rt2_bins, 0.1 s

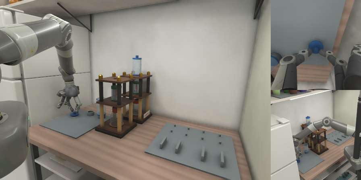R 406 637 56, 9 4 -99, -46 89 -1, 21, tips 0 -24 175, 30 121 161, 0 21 177, -30 124 157. Base. Camera 187 -419 417, 56 80 -21, 82 -57 2

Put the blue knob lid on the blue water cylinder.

0 128 128 128 128 128 128 216 128 125 129 128 129 127 128 133 130 128 129 127 128 128 128
